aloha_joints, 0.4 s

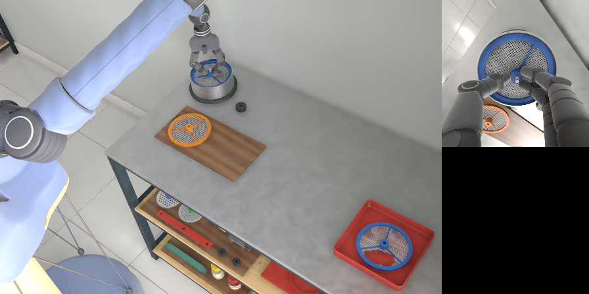R joints -56 144 29 97 -48 21 -148, 809 -400 92, 1 0 -100, 38 -92 0, 17, tips 0 -21 176, 15 20 178, -15 18 178. Torso joints 662. Base. Camera -594 -1149 1458, 58 31 -75, 35 -93 -12
[-0.982, 2.510, 0.507, 1.694, -0.838, 0.373, -2.579, 0.11, 0.000, -0.021, 0.176, 0.015, 0.020, 0.178, -0.015, 0.018, 0.178, 0.662, 0.000, 0.000, 0.000]

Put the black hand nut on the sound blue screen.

[-0.891, 2.486, 0.483, 1.720, -0.876, 0.417, -2.602, 0.33, 0.000, -0.038, 0.176, 0.015, 0.036, 0.178, -0.015, 0.035, 0.178, 0.662, 0.000, 0.000, 0.000]
